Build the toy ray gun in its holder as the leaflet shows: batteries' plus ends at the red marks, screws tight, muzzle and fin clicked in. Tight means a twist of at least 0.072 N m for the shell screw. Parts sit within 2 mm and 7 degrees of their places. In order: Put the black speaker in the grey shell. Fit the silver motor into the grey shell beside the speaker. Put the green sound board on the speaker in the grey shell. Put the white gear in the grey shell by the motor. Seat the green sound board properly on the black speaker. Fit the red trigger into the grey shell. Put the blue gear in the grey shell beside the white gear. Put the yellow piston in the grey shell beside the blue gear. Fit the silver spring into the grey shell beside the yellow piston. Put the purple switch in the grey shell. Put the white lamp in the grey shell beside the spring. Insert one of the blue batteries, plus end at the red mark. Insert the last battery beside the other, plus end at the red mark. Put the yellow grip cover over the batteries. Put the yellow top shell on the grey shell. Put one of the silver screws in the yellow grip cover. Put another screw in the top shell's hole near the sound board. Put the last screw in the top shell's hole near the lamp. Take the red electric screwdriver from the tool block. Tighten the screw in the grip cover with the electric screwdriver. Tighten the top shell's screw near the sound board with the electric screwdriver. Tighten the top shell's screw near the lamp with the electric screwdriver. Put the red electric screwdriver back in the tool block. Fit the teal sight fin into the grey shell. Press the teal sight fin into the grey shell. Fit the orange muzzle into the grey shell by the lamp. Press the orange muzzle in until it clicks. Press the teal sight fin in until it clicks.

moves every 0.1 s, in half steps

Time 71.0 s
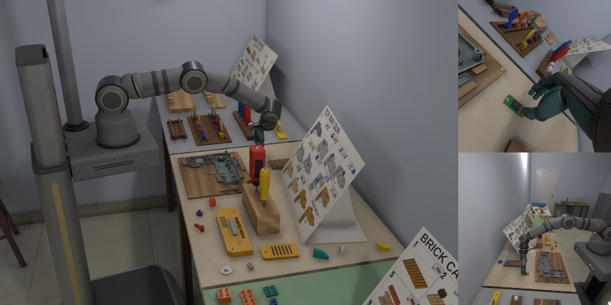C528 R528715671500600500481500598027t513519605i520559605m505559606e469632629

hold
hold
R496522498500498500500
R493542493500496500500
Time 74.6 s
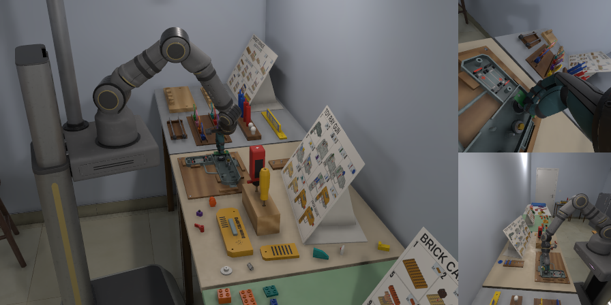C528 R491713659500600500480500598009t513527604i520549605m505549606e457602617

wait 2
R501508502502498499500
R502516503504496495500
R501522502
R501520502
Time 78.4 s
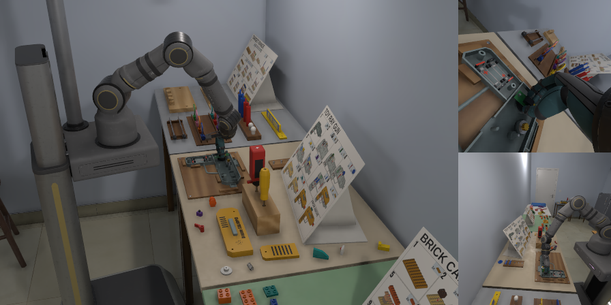C528 R491717659503600502478499598020t513522605i520555606m505553605e460605616

Rt500497500m500505501
R500498500t500500499m500501500
R500482500t500502500i500501500
R500466500
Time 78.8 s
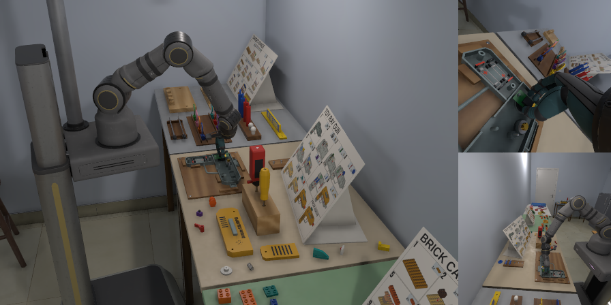C528 R491716660502600502478499598021t513521604i520555606m505555606e460605616

R506456501
R510456500
R508468502
hold
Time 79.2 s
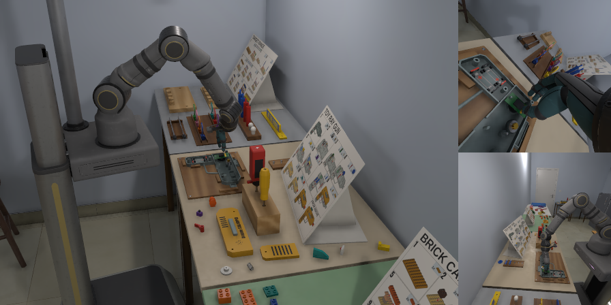C528 R492710660502600502478499598021t513522605i520556606m505555606e457600617

hold
Rm500501500
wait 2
Rt499500500i499501500m500499499
Rt499493501i499510501m499492494
Rt499481501i497522501m499482480
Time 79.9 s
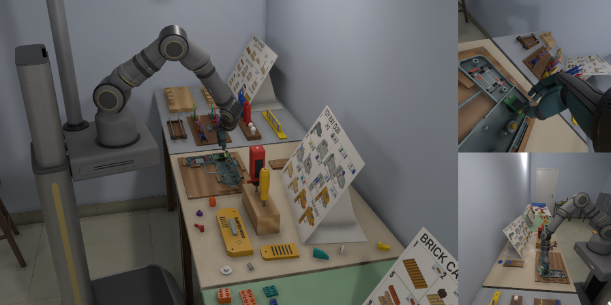C528 R492709660502600502478499598022t513521605i520558606m505554604e456600617

Rt500472499i495528499m500482467
Rt500473498i495524497m501489466
Ri495513497m501498480
Rm501499491
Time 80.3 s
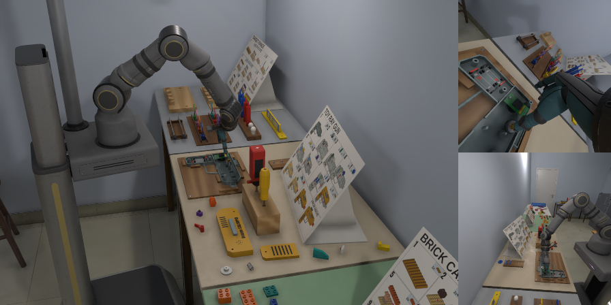C528 R492709660502600502478499598057t512492604i515588604m505536567e456600617

Rm500500496
Rm500500496
R502498484500506500500t501509500i500495501
R503496457500518500500t501513496i500490498
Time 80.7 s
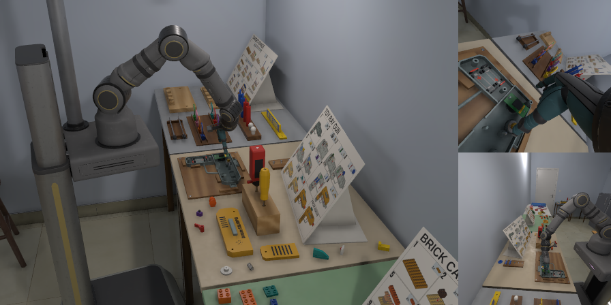C528 R492709659502600502479499598058t513491603i513587604m505536563e456600617

R502494424500532500500t500516490i500489495
R502492395501544502500t500513487i500488487e471476454
R502490378501552502500t500511490i500489488e465474449
R501490369499556503500t500504495i500491492
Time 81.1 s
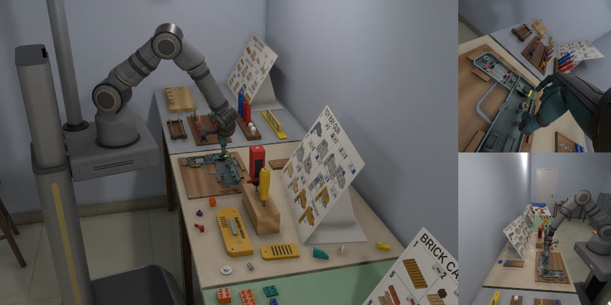C528 R492708644502600502501498600031t513509592i513570594m505537562e452596609

R503490368498556501500t500503498i500496497
R501490366498558501500t500503499i500500499
R503490365498558501500t500505499i500498499m500500499
R503488365500558500500t500501500i500498500m500500499
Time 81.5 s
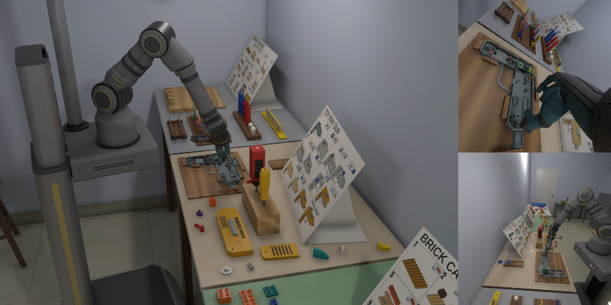C528 R493707625502600501530499595026t513513590i513567591m505537562e446593601

R501490366500556500500t500502500i501496500m500500499
R501490366500556500500t500498501i500500501m500500501
R501490366498558501500m500500501
R503490365498558501500t500498500
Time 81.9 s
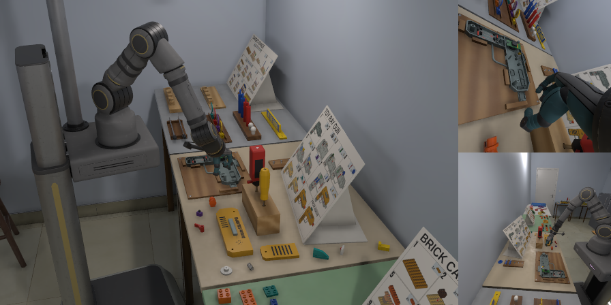C528 R493705600502600500563498578024t513514591i513565592m505536562e441592595

R504494367498558501500
R503500368501558502500
R503508368501558502500
R503516368500558500500
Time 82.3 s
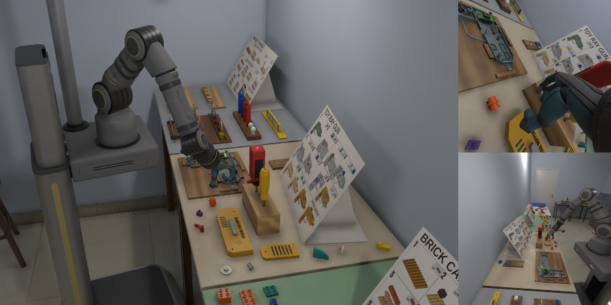C528 R493705577501600500585499553025t513513590i513565592m505537562e439593589

R503522368498558501500
R503524368498558501500
R503524368498558501500
R503524368500558500500
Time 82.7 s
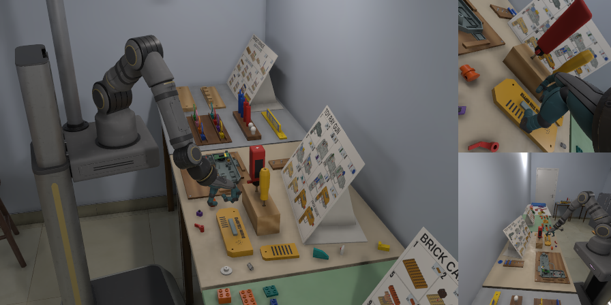C528 R493708555500600500598500522025t513513590i513565592m505537562e439598582

R503524368499558498500
R504526370499558498500
R504526370498558501500
R504524370498558501500
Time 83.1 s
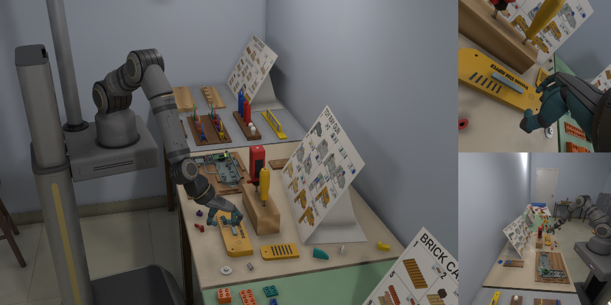C528 R493713533500600500599500488025t513513590i513565592m505537562e441606576

R504524370498558501500
R504524370499558498500
R504522381499552498500
R505518400499544498500
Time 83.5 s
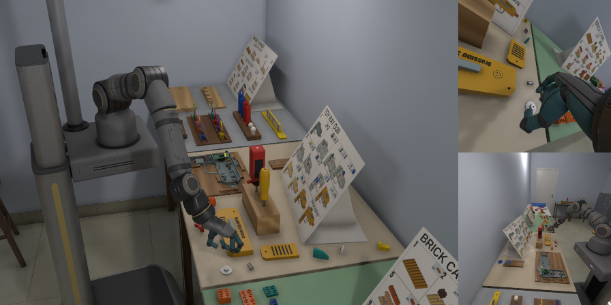C528 R493716514500600501592501460025t513513590i513565592m505537562e444617571

R505512429497532499500
R505508461
R503502483498508501500
hold
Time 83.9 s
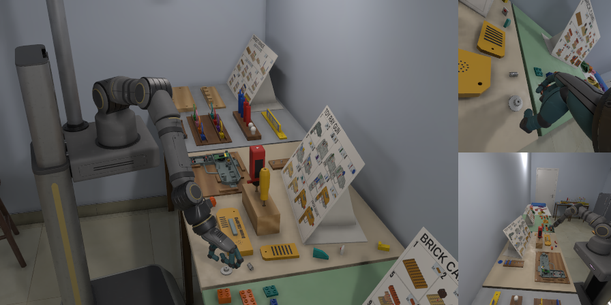C528 R494719502500600500583500445025t513513590i513565592m505537562e445623570

R503498501
hold
R501504504
R503520515499500498500
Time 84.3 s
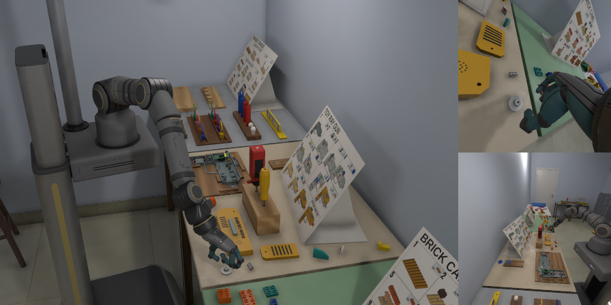C528 R494719502500600500583501445025t513513590i513565592m505537562e446623570

R504540524
R504548524
R501546516
R501530509
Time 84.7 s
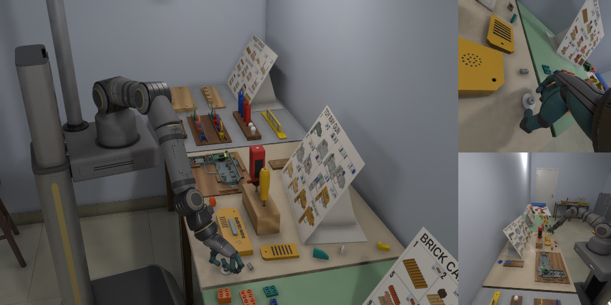C528 R494727505500600500583500444025t513513590i513565592m505537562e445625568

hold
R501504502
Rt500502500i500497500
Rt500504500i500495500
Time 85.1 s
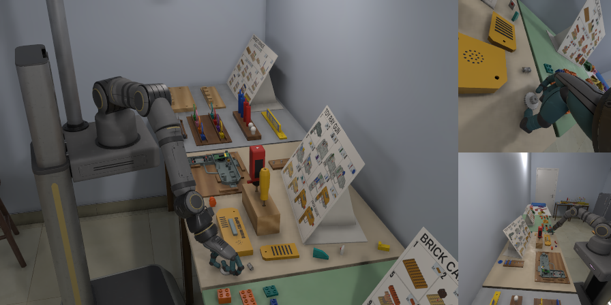C528 R494728506500600500583500444025t513513590i513565592m505537562e445627568

Ri501495500
Rt501503500i501495500
Ri501495500
Rt500502500i500495500
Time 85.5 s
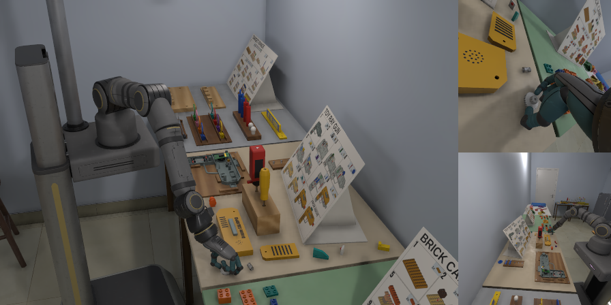C528 R494728506500600500583500444017t514517590i514558592m505537562e445627568

Rt500502500i500495500
Rt500504500i500495500
Rt500501499i500498499
Rt500504499i501496498m500500498
R501498502t500504498i501495497m500500497
R501478502t500506498i501493497
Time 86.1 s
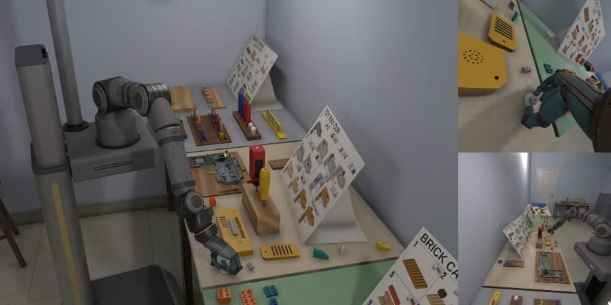C528 R494727506500600500583500444015t514519591i514557592m505537561e445627568

R501456509t500506498i501492497m500500497e507464517
R499448534
R499452566
R497462599t501507497i502491496m500500497
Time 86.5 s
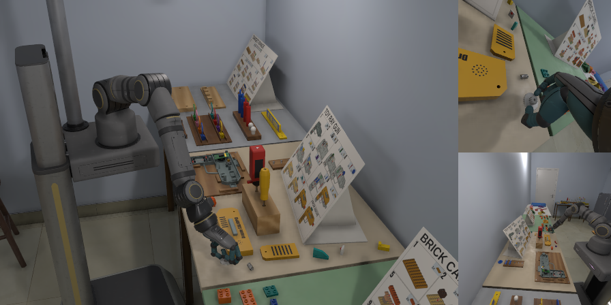C528 R494720510501600500583499444015t514519591i514557592m505537558e445618571

R496470623
R494474637
R492476643t500507497m500500498
R491476641
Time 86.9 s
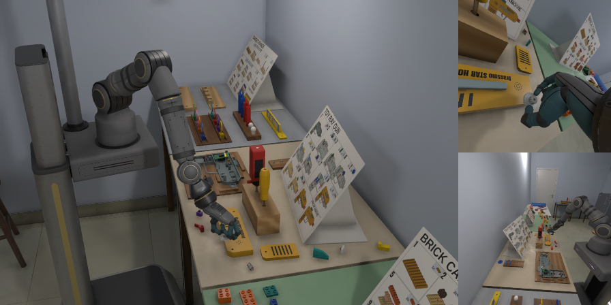C528 R494716531501600500583499445015t515519591i515557592m505537555e446605582

R492476638
R494476637m500501498
R495476639e515462623
R495476639e511470635
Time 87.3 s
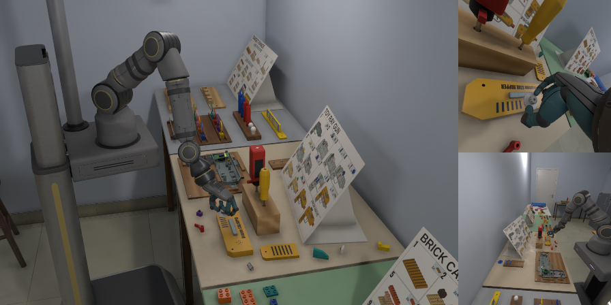C528 R493712554501600500583499445015t515519591i515557592m505537553e450597601

R495476639e502476643
R495474636e489482645
R495476636e475486645
R496476638e459492643
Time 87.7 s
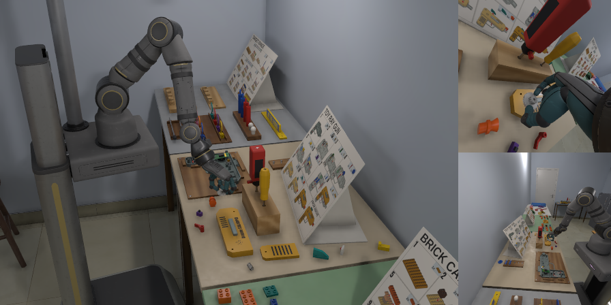C528 R492708574500600500583500444016t515519591i515557592m505538553e450594624

R496480638e445498641
R499488638e438510636
R502498639e433522630
R507512640e434534620
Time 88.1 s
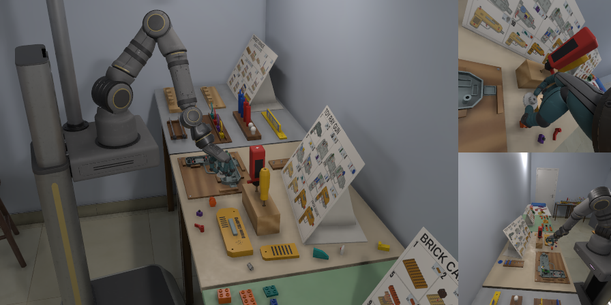C528 R491705600500600500583500444016t515519591i515557592m505538553e440594648

R511524638e439544606
R512532636e442548590
R514534635e447546575
R511536635
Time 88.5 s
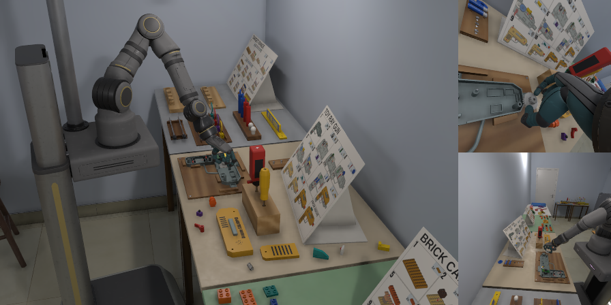C528 R493710623500600500583500444016t515519591i515557592m505538553e431602664

R511536630
R511532616
R509526595e488518518
R506516563
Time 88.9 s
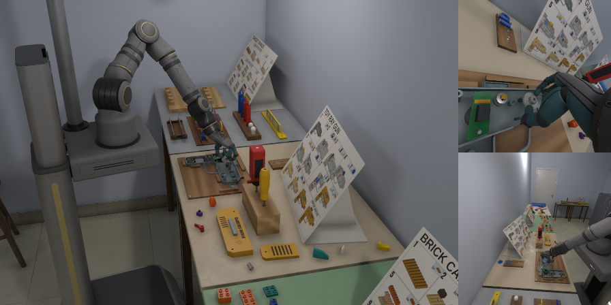C528 R495715643500600500583500444016t515519591i515557592m505538553e425607671

R504508531
hold
hold
hold
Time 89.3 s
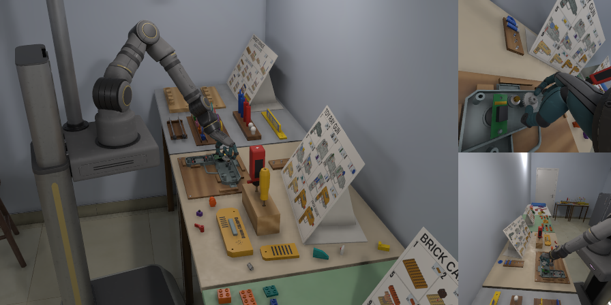C528 R496716647500600500583500444016t515519591i515557592m505538553e425608671

hold
hold
hold
R502498496
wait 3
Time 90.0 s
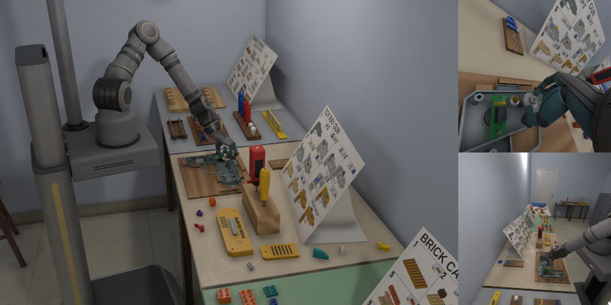C528 R496716646500600500583500444016t515519591i515557592m505538553e426608671

hold
R501506497504500502500
R501510494508500502500
R501514494
R501514494
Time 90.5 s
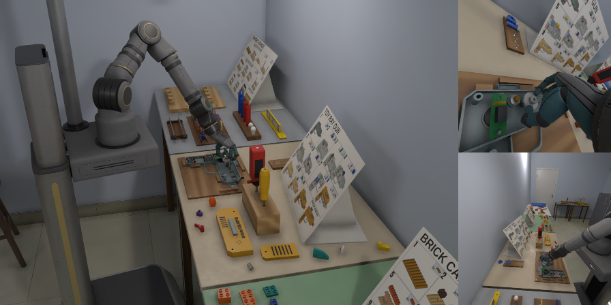C528 R496718646500600503583502444016t515519591i515557592m505538553e427608670

R501512497
hold
hold
hold
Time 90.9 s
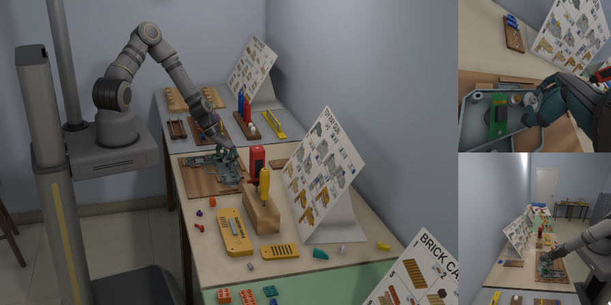C528 R496718646500600504583502444016t515519591i515557592m505538553e427609671

R502516499
R502524499t499505498i500493498
R502526499t500502500i500498500
Rt500499501i500500501
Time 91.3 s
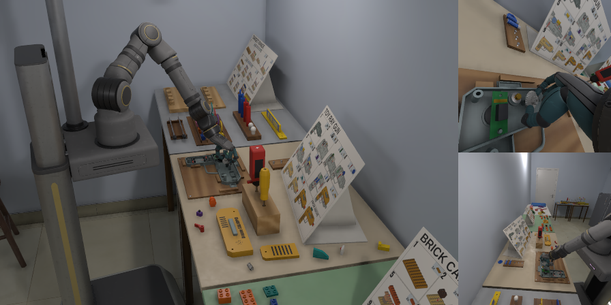C528 R495720646500600504583502445016t514519591i514557592m505538553e428610671

Rt501498500i501502500
Rt500497500i500504500
Rt499496500i499506500m500499503
Rt499498500m500499506
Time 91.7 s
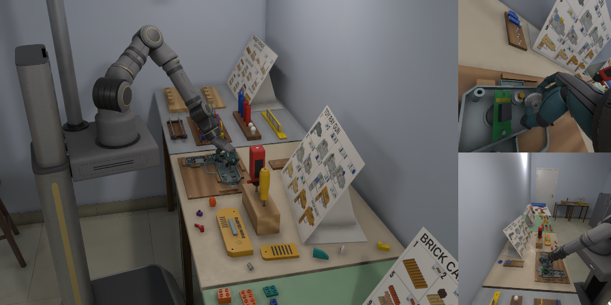C528 R496722646500600503583502444019t514517591i515560592m505537553e428612672

Ri499503500m500499507
R500496500
R500478500m500500503
R499458498m500500502
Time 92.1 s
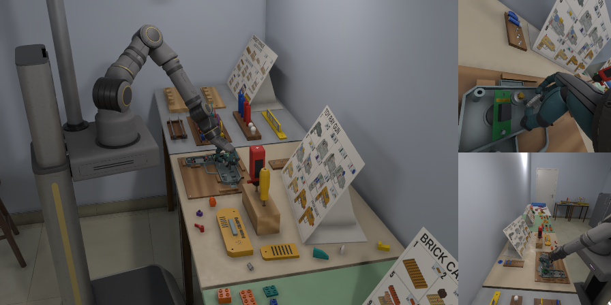C528 R496721646500600503583502445021t514516591i514563592m505536560e428611672

R497446492
R497446488t500501500m500500501e495442460
R497462488m500500501e498458468
Re501476480
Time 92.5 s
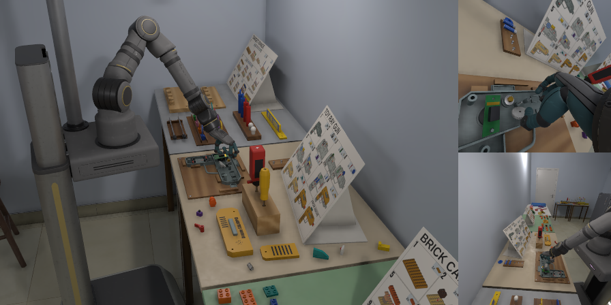C528 R495713645500600503583502444021t513516591i514563592m505536561e426602666

hold
hold
hold
hold
Rt500499500i500501501m500500501
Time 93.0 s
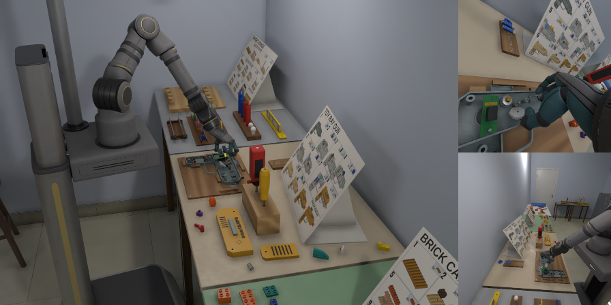C528 R495712644500600503583502444020t514516591i514563592m505536562e426601666

Rt501496506i500506508m499501510
Rt501487512i501516512m499512529
Rt500478512i503522510m499531539
Rt501477507i505518505m501549533
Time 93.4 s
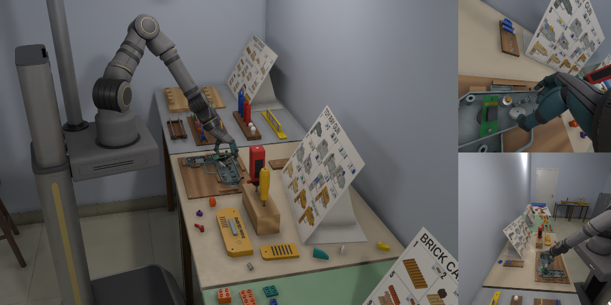C528 R495712644500600503583502444055t514500604i515583604m504553597e426601665

Rt499485501i505510501m501538516
Rt499494499i504503500m501527503
Rt498498499i502501500
hold
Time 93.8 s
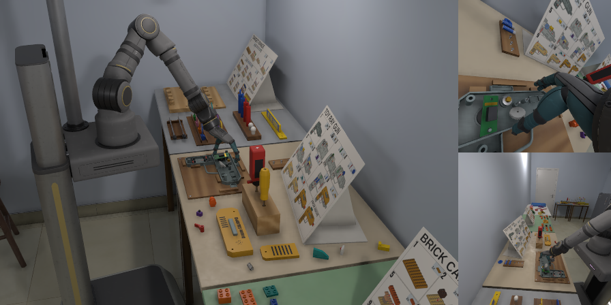C528 R495712644500600503583502444080t513490603i520589604m505588605e426601666

hold
Rm500501500
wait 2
R498484504501508502500t500504501i500499500m500499500
R495472511503518501500t500512502i500494501m500494500
R491472518504536502500t500517502i500488501m500488500
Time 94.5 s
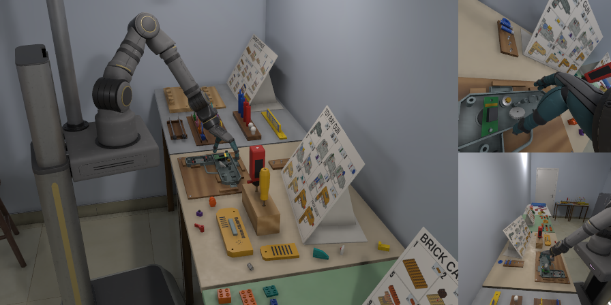C528 R495710645500600504581503441080t512493604i520587605m505588605e427599663

R488482525507550503500t500515501i500486501m500488500
R484492530508560504500t500511500i500488500m500488500e529482464
R481496532508564504500t500510500i500489500m500488500e533492470
R481498532509564503500t500512500i500490500m500488500e535498474
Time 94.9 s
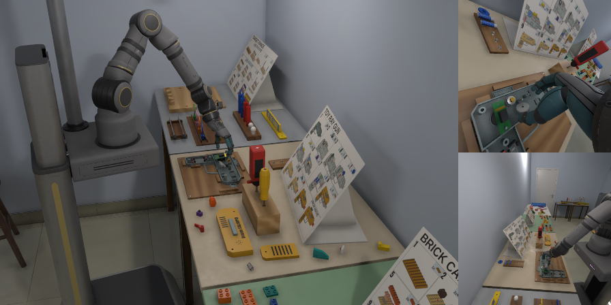C528 R492708650500600508559506419050t512509605i520571606m505573605e431595657

R481500532508564502500t500506500i500489500m500488500e535502477
R482500531508562502500t500504500i500495500m500493500e536506478
R484500530507556500500t500504500i500494500m500495500e533506480
R489500519506540501500m500496500
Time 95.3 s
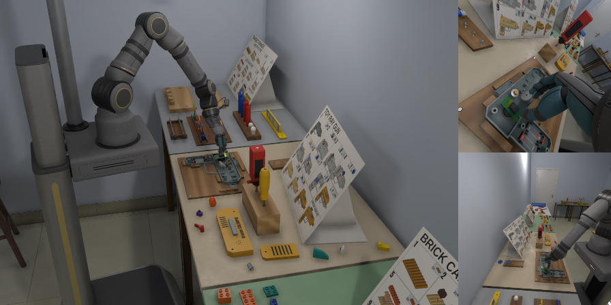C528 R489708655503599512526511404032t512517605i520562606m505562605e436595653

Rt500503499i500497499m500498499
R498500504t501508498i500495499m500495499
Rt500501500i500499500m500499500
hold
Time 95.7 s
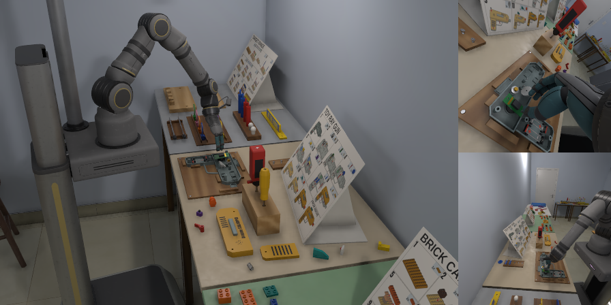C528 R488708657504599513517512402022t513523604i520557605m505557605e438596652

hold
R507514503505500497500e509506499
R512530507509500492500e519514499
R512538507509500492500e522518500
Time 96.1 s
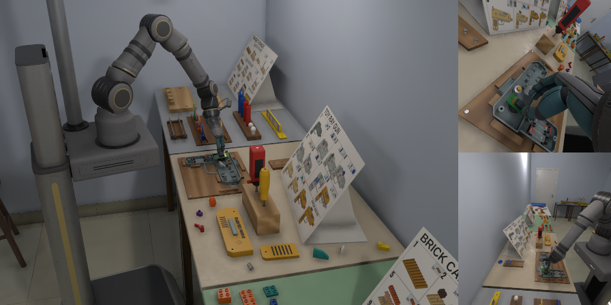C528 R489710657506599515518514403025t512520605i520558605m505558605e439597652

R511538505507500493500e521518503
R507532503e518518502
R504526502503500498500e517516500
R503518501
